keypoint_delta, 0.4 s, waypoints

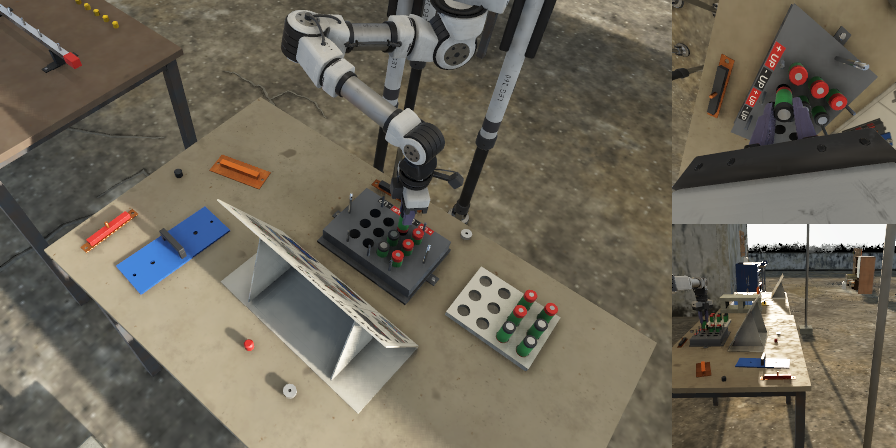R 188 930 701, 0 100 0, 10 0 -100, 25. Base. Camera 1839, 3 81 58, 100 -3 0

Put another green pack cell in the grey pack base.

R500503501502500474498500524 B500500500
